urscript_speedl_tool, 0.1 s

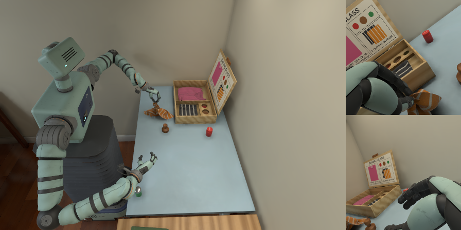R -115 837 566, -11 34 93, 97 -17 18, 39, tips 13 13 105, 18 65 106, 3 65 106. L -102 889 1043, 13 97 -19, -99 11 -11, 0, tips 13 -36 103, 17 -48 104, 4 -47 104. Base. Camera 1042, 1 70 72, 100 -2 0

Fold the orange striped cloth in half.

speedl(in_tool([0.000, 0.000, 0.000, 0.00, 0.00, 0.00]), a=5) # right
rq_move(132) # right
set_thumb([0.000, 0.000, 0.000]) # right
set_index([0.000, 0.000, 0.000]) # right
set_middle([0.000, 0.000, 0.000]) # right
speedl(in_tool([0.027, -0.029, -0.129, 0.16, 0.31, 0.11]), a=5) # left
rq_move(255) # left
set_thumb([0.000, 0.000, 0.000]) # left
set_index([0.000, 0.000, 0.000]) # left
set_middle([0.000, 0.000, 0.000]) # left
set_base([0.000, 0.000, 0.00])
